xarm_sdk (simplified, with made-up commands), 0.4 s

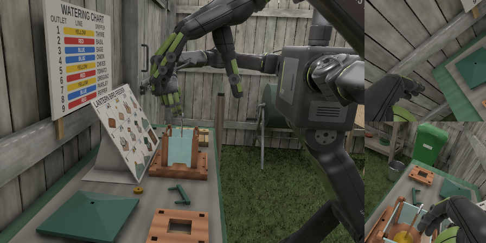R 468 -61 1030, -28 9 -96, 7 99 7, 22, tips 15 28 125, 24 65 125, 6 66 125, -10 41 66, -21 39 60. L 389 545 1209, 0 0 -100, -100 0 0, 96, tips 15 12 123, 21 -106 124, 4 -106 125, -13 -107 122, -28 -104 102. Base. Camera 382 971 1271, 7 -96 -26, -100 -8 4
right.set_servo_cartesian([467.6, -61.2, 1030.3, 175.7, -16.6, 177.1])
right.set_gripper_position(196)
right.move_thumb(15.0, 28.4, 124.6)
right.move_index(23.6, 65.2, 125.1)
right.move_middle(6.0, 65.8, 125.1)
right.move_ring(-10.0, 40.6, 65.8)
right.move_little(-20.9, 39.1, 59.8)
left.set_servo_cartesian([388.6, 544.8, 1209.4, 179.9, -0.1, -90.0])
left.set_gripper_position(850)
left.move_thumb(15.0, 12.0, 123.1)
left.move_index(21.1, -105.6, 124.2)
left.move_middle(4.0, -106.2, 125.3)
left.move_ring(-12.6, -106.9, 121.5)
left.move_little(-28.1, -104.4, 102.2)
base.move(0.0, 0.0, 0.0)

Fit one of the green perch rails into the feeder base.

right.set_servo_cartesian([481.3, -111.7, 1010.2, 178.6, -14.4, 159.0])
right.set_gripper_position(247)
right.move_thumb(15.0, 25.8, 124.6)
right.move_index(23.6, 68.2, 125.1)
right.move_middle(6.0, 68.7, 125.1)
right.move_ring(-10.0, 40.6, 65.7)
right.move_little(-20.6, 39.1, 60.0)
left.set_servo_cartesian([388.8, 543.4, 1209.6, 179.9, -0.1, -90.0])
base.move(-0.1, -0.2, 0.0)
